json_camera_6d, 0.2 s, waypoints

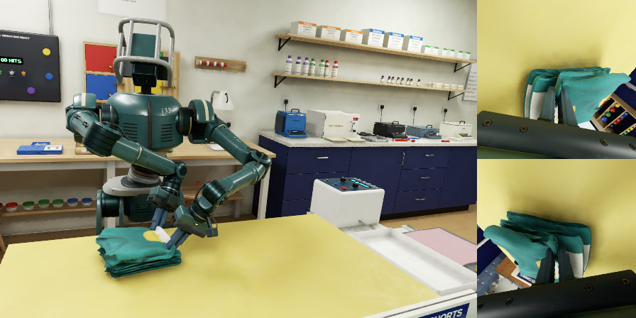R -271 226 1130, -25 89 -39, 68 45 58, 8. L -197 257 1022, -63 76 16, -69 -45 -57, 7. Base. Camera 1368, 8 -97 -23
{"right": {"position": [-0.271, 0.226, 1.130], "rotation": [-0.692, 0.120, 0.712, 0.678, 0.448, 0.583], "gripper": 0.008}, "left": {"position": [-0.197, 0.257, 1.022], "rotation": [0.364, 0.466, -0.807, -0.688, -0.450, -0.570], "gripper": 0.007}, "base": [0.000, 0.000, 0.000]}

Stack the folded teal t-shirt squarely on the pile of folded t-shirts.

{"right": {"position": [-0.270, 0.232, 1.133], "rotation": [-0.693, 0.118, 0.711, 0.675, 0.451, 0.584], "gripper": 0.007}, "left": {"position": [-0.195, 0.264, 1.025], "rotation": [0.360, 0.467, -0.808, -0.686, -0.454, -0.569], "gripper": 0.006}, "base": [0.000, 0.000, 0.000]}
